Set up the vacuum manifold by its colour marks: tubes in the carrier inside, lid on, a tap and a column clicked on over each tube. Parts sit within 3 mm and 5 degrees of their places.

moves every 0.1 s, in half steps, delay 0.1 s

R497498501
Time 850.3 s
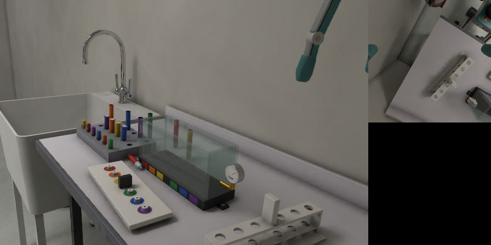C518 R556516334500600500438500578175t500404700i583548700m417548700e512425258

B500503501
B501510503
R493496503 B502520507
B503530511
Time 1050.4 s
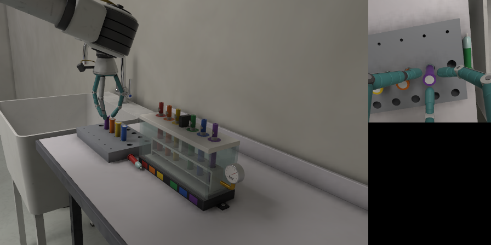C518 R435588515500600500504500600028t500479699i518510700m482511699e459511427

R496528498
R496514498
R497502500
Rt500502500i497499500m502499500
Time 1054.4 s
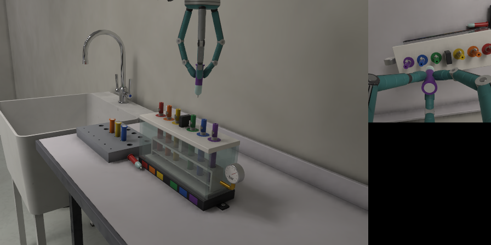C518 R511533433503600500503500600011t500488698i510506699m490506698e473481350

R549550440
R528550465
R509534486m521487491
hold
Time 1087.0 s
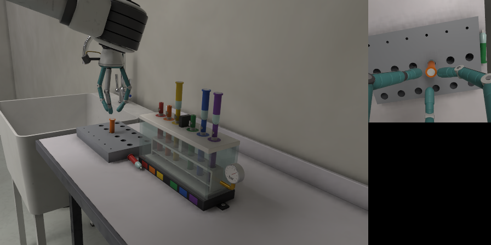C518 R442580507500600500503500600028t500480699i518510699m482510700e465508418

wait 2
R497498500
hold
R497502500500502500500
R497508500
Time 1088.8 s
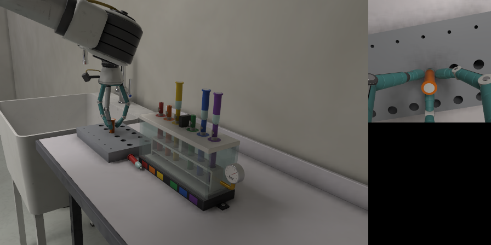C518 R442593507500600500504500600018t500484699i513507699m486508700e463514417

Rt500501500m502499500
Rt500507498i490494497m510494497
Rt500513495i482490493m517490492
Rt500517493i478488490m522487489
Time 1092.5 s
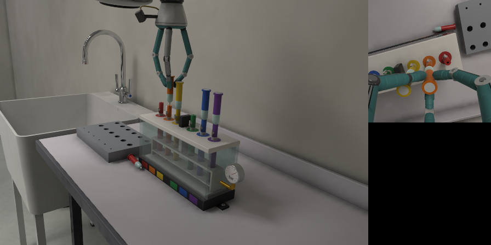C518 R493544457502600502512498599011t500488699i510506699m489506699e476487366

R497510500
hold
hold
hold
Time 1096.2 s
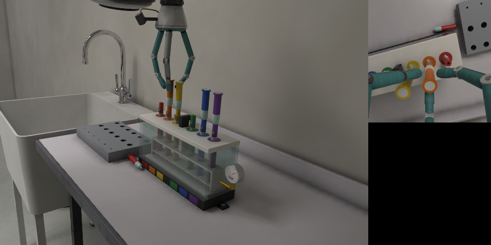C518 R493546457502600502512498599032t500477699i519511699m481511699e476488366

R493426501t500482500i516509500m484509500
R483416502500496500500t500483500i516509500m484509500e504474510
R462420502500490500500t500483501i516509500m484509500e504472510
R435434502497484500500t500486500i514508500m486508500e502476506
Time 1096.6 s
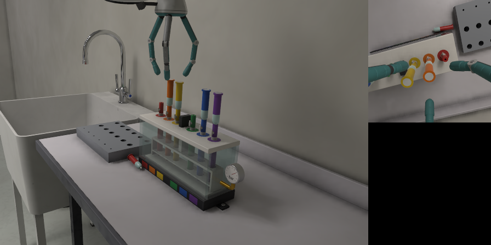C518 R493537457502600502512498599073t500456699i537521700m463521700e477485368

R409454503497478500500
R395474502497474500500
R391502504496472501500t500499500
R395526502496472501500
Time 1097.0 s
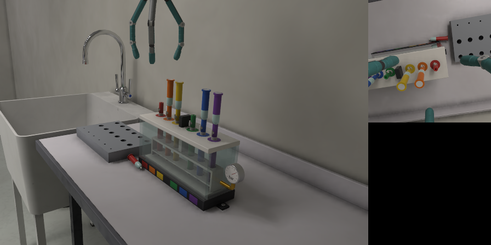C518 R480527458502600501501499600109t500439699i553530700m447530700e477481369

R411556502496474501500
R428578503499478501500
R446596503499482501500
R460606501499486501500
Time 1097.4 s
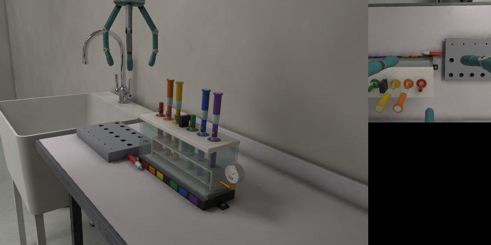C518 R465534458502600500486501599110t500439699i553531700m447531700e477484371

R473610500500490500500
R482612500500492500500
R489614499500492500500e492536483
R492614500e492536485
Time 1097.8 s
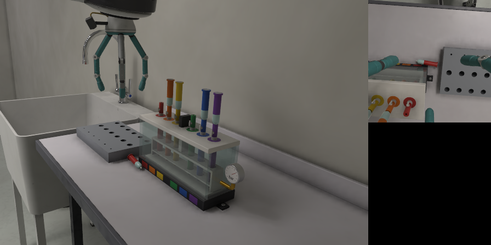C518 R460550458502600499479501598110t500439699i553531700m447531700e476492370

R494614500500494500500e492534485
R496614498
R497614500501496499500
R497612500501496499500
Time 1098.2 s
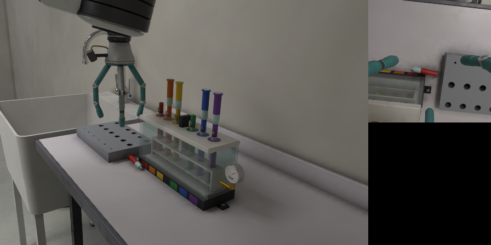C518 R459570458501600499476502597110t500439699i553531700m447531700e475498369

R497608500501494499500
R496598498
R496580498
R496558498
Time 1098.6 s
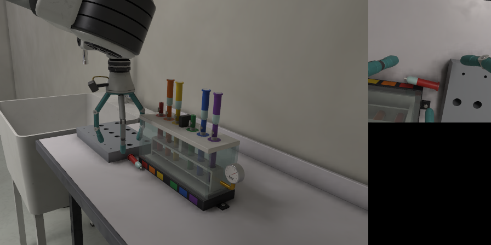C518 R459591458502600499473502596110t500439699i553531700m447531700e473505370

R497532500500498500500
R497514500
hold
hold
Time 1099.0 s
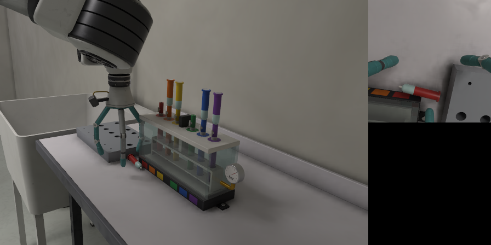C518 R459599458502600499472502596110t500439699i553531700m447531700e472508370

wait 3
R497496500
hold
hold
R500502500501500501500
R499510499
R499520499
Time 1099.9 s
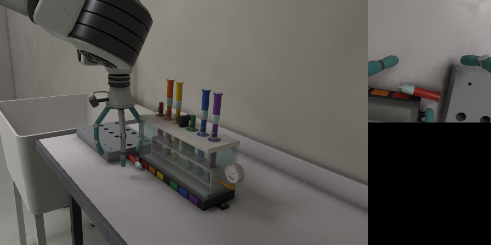C518 R459599458501600499472501596110t500439699i553531700m447531700e472508370

R497526500
R497530500
R497528500
R495518497
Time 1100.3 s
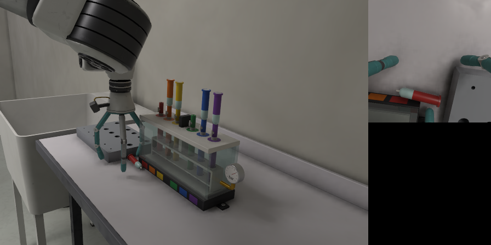C518 R459603458501600499472501596110t500439699i553531700m447531700e472510370

R492508497
R486500494
R484498491
R478498487
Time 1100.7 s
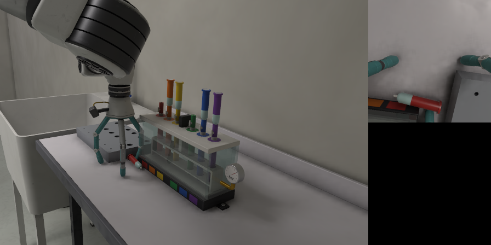C518 R459606458501600499472501596110t500439699i553531700m447531700e471511370

R475498484
R474496483
R474496483
R476496482
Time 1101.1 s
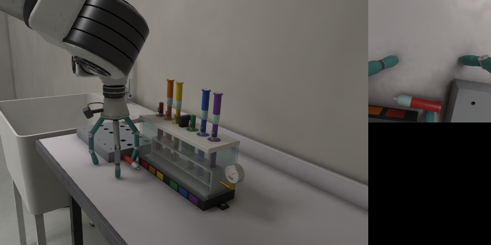C518 R456606456501600499472501596110t500439699i553531700m447531700e471511368

R476498482e501492483
R476498482e502490485
R477498483
R480498486
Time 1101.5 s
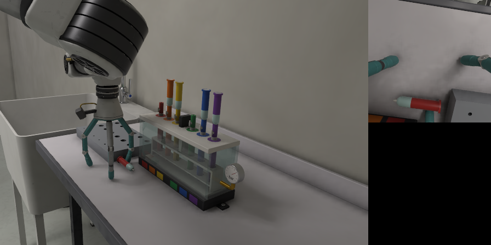C518 R452605452501600500472501596110t500439699i553531700m447531700e471510366

R484498488
hold
R493498495
hold
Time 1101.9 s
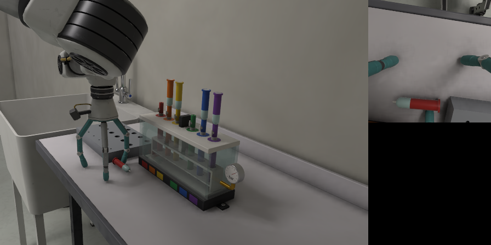C518 R449606450501600499472501596110t500439699i553531700m447531700e471510365

hold
hold
hold
R492498494
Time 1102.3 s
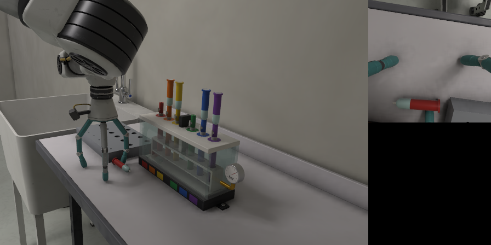C518 R449606450501600499472501596110t500439699i553531700m447531700e471510365

R485498489
R477498480
R472498474
R469498468
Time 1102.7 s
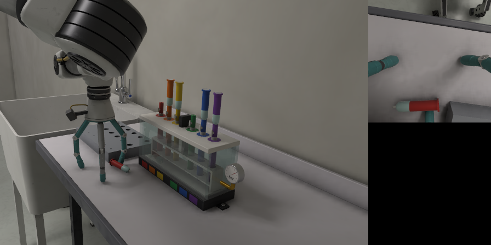C518 R447606448501600499472501596110t500439699i553531700m447531700e471510364

R468498467
R469496466
R469498466
R474498467
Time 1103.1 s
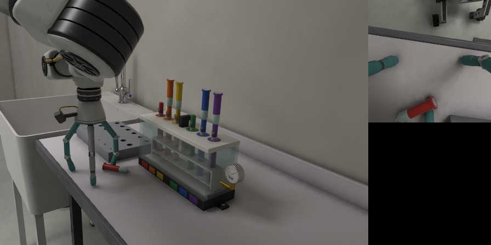C518 R442606442501600499472501596110t500439699i553531700m447531700e470510360

R476498473
R482498476
R484498482
hold
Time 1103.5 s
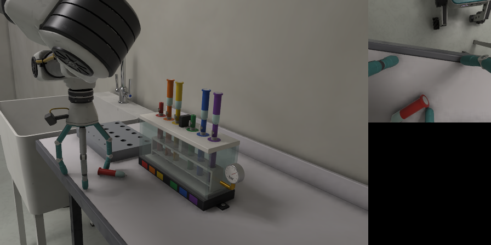C518 R439606438501600500472501596110t500439699i553531700m447531700e469509356

hold
hold
hold
hold
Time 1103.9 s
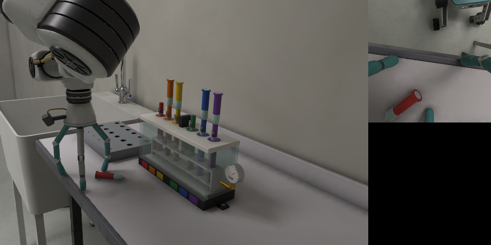C518 R438606437501600499472501596110t500439699i553531700m447531700e469509355

hold
hold
hold
hold
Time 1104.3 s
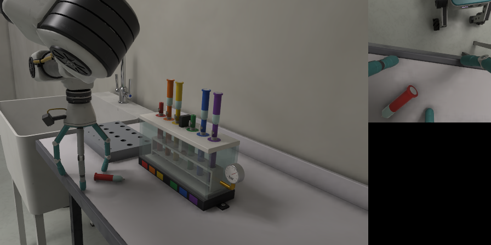C518 R438606437501600499472501596110t500439699i553531700m447531700e469509355

hold
hold
R497478500t500505500i497498500m503498500
R499462499t500510500i492495500m508496500
R499454499500504497500t500513500i490494500m510494500
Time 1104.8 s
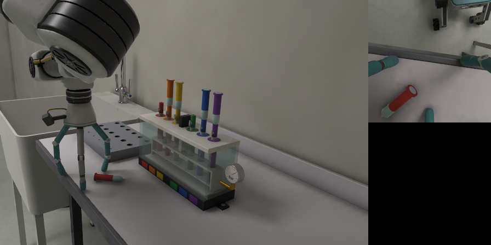C518 R438605437501600499472501596108t500440699i553530700m447530700e469509355

R499460499500508494500t500512500i490494500m510494500
R500470500501512489500t500512500i490494500m510494500
R501476499501516483500t500512500i489494500m510494500
R504482499503520479500t500512500i489494500m511494500
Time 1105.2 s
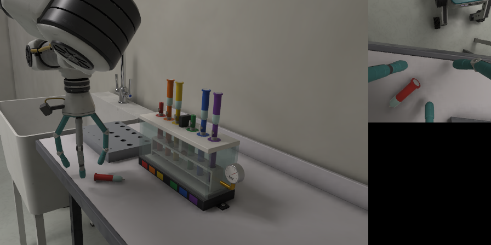C518 R439599437503600500475501597078t500456699i540523700m459523700e470507355

R504486499503524476500t500512500i489494500m511494500
R506490498503526473500t500512500i489494500m511494500
R504492499504526472500t500512500i489494500m511494500
R504494499506526473500t500505500i495497500m509495500
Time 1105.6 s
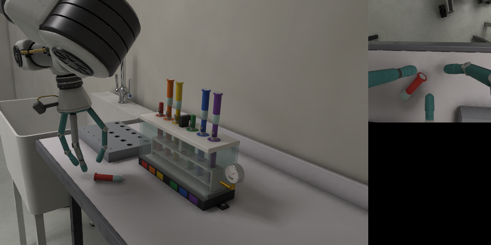C518 R441596436516599500488502599046t500472699i526515700m473516700e469510357

R506496498507526472500t500503500i495497500m505497500
R506498498509526474500t500503500i496498499m503498499
R507498499509524474500t500509498i489494497m509495497e492526518
R504500499509524474500t500502499i497498499m503498499
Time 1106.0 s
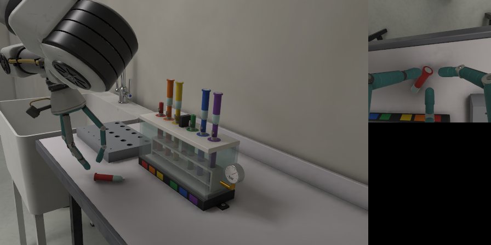C518 R443595436531595500503499600029t500479699i519511700m482511700e468515360

R506500497510524472500t500497501i502501501m498501501
R506500498512524471500
R506500497513524472500
R506500498513522472500
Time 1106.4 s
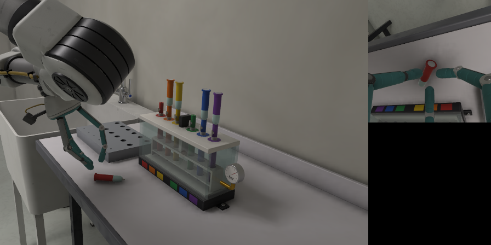C518 R446595436545589500517492598026t500480700i517510699m483510699e466521364

R506500500514522474500
R507502499516522473500
R504504499516520473500e497512527
R504504499516518475500e522472558
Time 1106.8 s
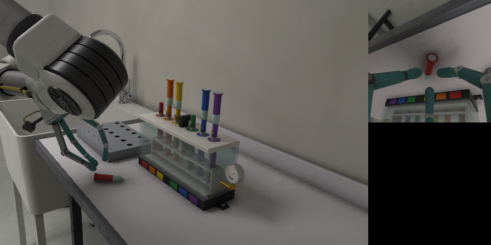C518 R448595436558581500527481594028t500479700i517510699m482510699e463528367

R503504500513516478500e543436590
R506504500511514482500e546420603
R506504498509512484500e535426600
R506504495508510488500e524442575
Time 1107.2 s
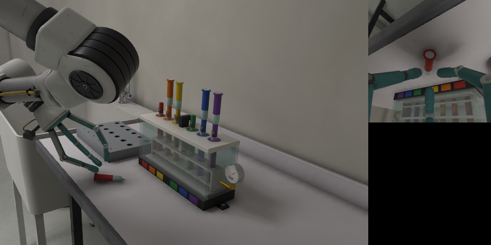C518 R450596436569573500533469589028t500479700i517510699m482510699e467522380

R503508495505508490500e512468546
R502508496e505486520
R499506499
hold
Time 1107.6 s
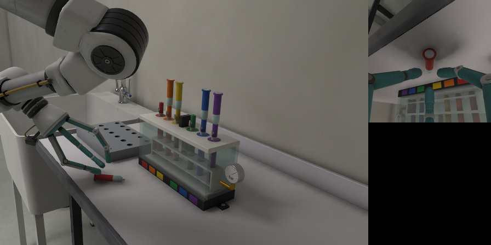C518 R451597435573568500535463586028t500479700i517510699m482510699e470515391

hold
hold
R497504500
R497512500
R497522500
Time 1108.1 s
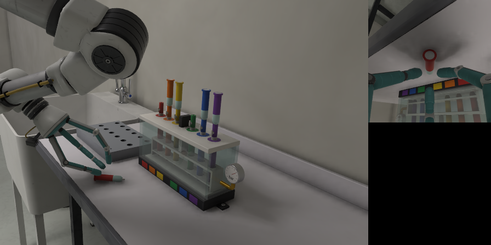C518 R451598435573568499535464586028t500479700i517510699m482510699e470515392

R497528500
R497530500
R497526500
R497518500
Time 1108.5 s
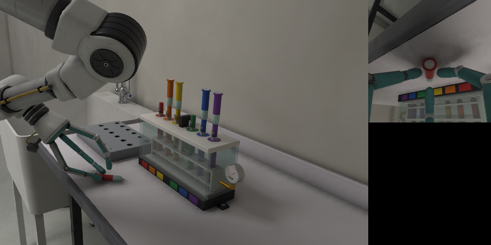C518 R451602435573568499535464586028t500479700i517510699m482510699e469517392

hold
hold
Rt500503500i498499500m502499500
Rt500505500i496498500m504498500
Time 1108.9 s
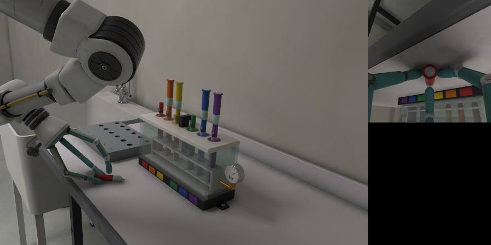C518 R451604435573568499535464586027t500481699i517510699m482510699e468519392

Ri496497500
Ri497498499m503498499
Rt500505499i494496498m507496498
Rt500504498i495497498m505497498
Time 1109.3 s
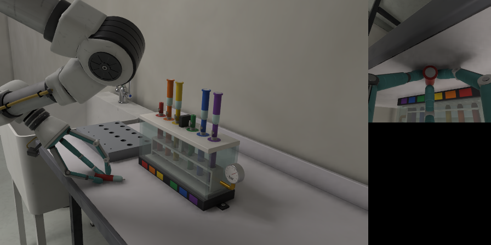C518 R451605435573568499535464586019t500485699i514509700m486508699e468519392

R499492499t500504499i495496499
R500472500e510480494
R501446501t500505499i494494498m504498499e516470488
R507428507t500506498e521458487
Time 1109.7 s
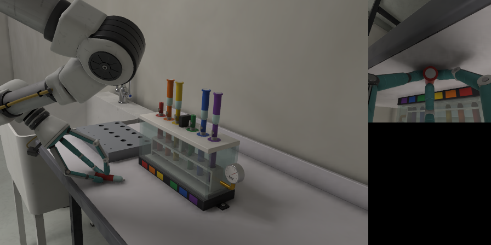C518 R451604435573568499535464586015t500486699i513508699m489506698e468518392

R515420511t500504499i495495498m501499500e522448489
R523418517t500503499i496495498e523442487
R527426519e522444483
R523448517t500502499i498496498m499501500e515458487
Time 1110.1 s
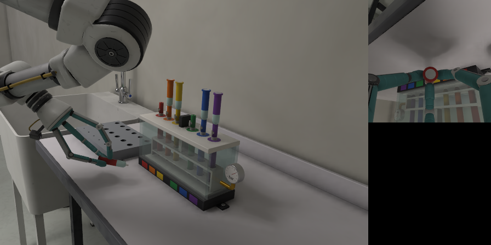C518 R454592437573568499535464586014t500486699i513508699m490506698e472510391

R515474511i499496499
R507490507
Rt500504499i496496499m502499500
hold
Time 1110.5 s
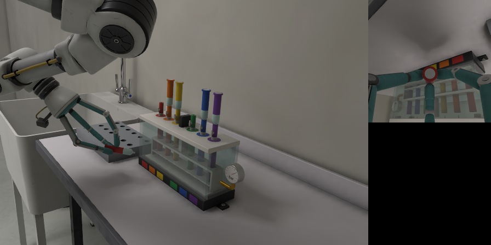C518 R457585439573568499535464586016t500486699i513508699m489507698e473505390

R497498500
Rm502499499
hold
R494496505497498503500
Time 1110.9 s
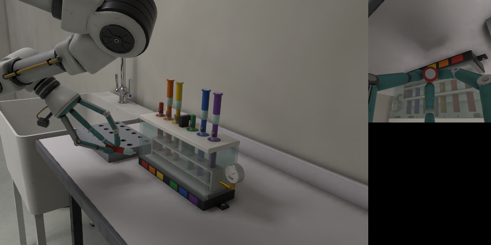C518 R458585439573568499535464586015t500486699i513508699m490506698e473505390

R491494516488494508500
R484490530479488513500
R482486540472484517500
R480486544469482519500
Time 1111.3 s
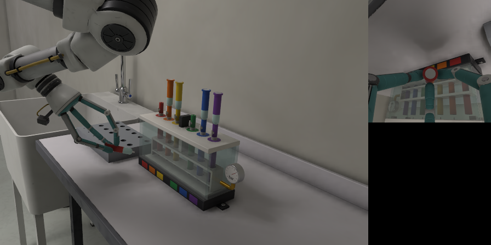C518 R457585441571571498533469589014t500486699i513508699m490506698e473504392

R482486546468482521500e503464540
R482486546468480521500
R485484546469480522500
R486484545467480524500
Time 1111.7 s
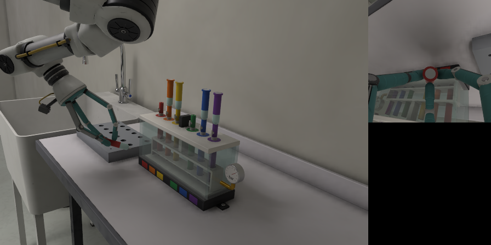C518 R453584449563577491526490596014t500486699i513508699m490506698e474499400

R492484545470480524500i495495498m500499500
R493486546470478524500
R496486544472478525500
R499486544472478525500
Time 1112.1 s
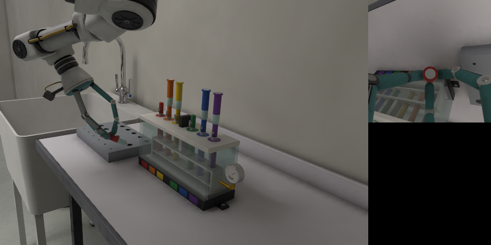C518 R451582456554583484514510598014t500486699i513508699m490506698e473494406

R499486544474478525500
R502486544474478525500e496474525
R502486544476478527500e494474527
R505486544476476527500e493478528
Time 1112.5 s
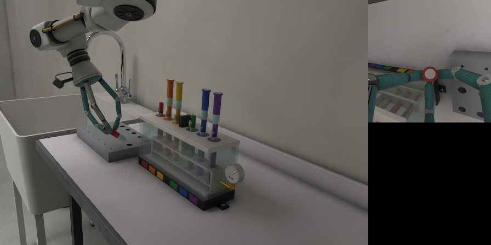C518 R451580462544587476499527596014t500486699i513508699m490506698e472490411

R505486544477476528500e491482529
R506486543477476528500
R506486543477476528500
R509486543480476529500
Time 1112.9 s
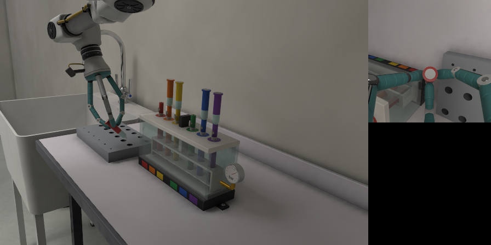C518 R451579469534589470483538591014t500486699i513508699m490506698e471487416

R509488543480476529500
R509488543481476530500
R508490542481476530500
R508490542483476532500
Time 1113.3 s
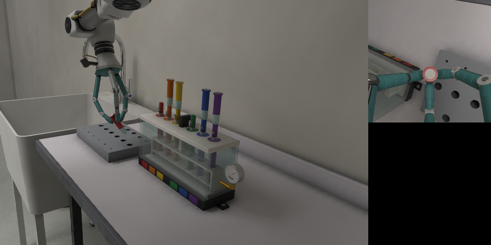C518 R453577476523590462461544581014t500486699i513508699m490506698e468486422

R508492542483476532500
R508492542483476532500
R509494540484476530500e469502552
R508496539485476532500t500503499i496496498m501501500e466490555
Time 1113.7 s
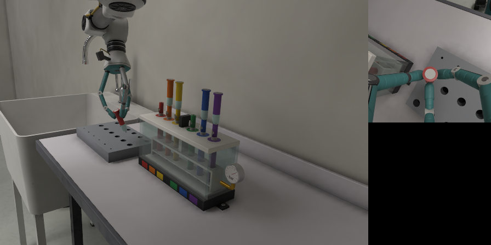C518 R454576483512588455443543570014t500486699i513508699m490506698e464487429

R509498537487478533500e461496562
R507504534488478532500e460504554
R506510527490480531500
R502520517493484525500
